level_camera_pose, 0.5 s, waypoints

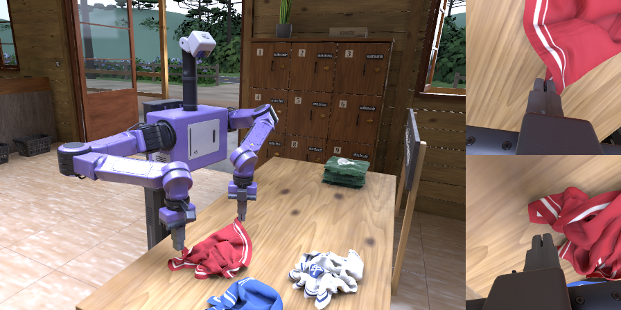R -147 531 836, 0 100 0, 75 0 66, 1. L 44 531 1023, 0 100 0, -99 0 11, 2. Base. Camera 1414, 1 29 96, 100 -2 0
R463633459500600500575500566001 L511633506500600500401500511002 B500500500

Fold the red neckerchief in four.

R462634459500600500568500573012 L514632510500600500401500516000
